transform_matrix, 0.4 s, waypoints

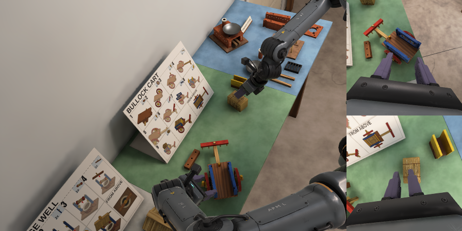R 506 -226 103, 52 3 -86, -18 -97 -14, 21. L 417 248 177, -20 -67 -71, -91 39 -12, 54. Base. Camera 141 681 1234, 39 -48 -79, -85 -51 -12
right matrix: 0.838 -0.177 0.516 0.506 -0.222 -0.975 0.025 -0.226 0.499 -0.136 -0.856 0.103; gripper: 0.021
left matrix: -0.356 -0.914 -0.196 0.417 -0.630 0.389 -0.672 0.248 0.690 -0.116 -0.714 0.177; gripper: 0.054
base: 0.000 0.000 0.000

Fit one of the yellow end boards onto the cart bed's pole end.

right matrix: 0.641 -0.002 0.768 0.550 -0.001 -1.000 -0.002 -0.334 0.768 0.001 -0.641 0.082
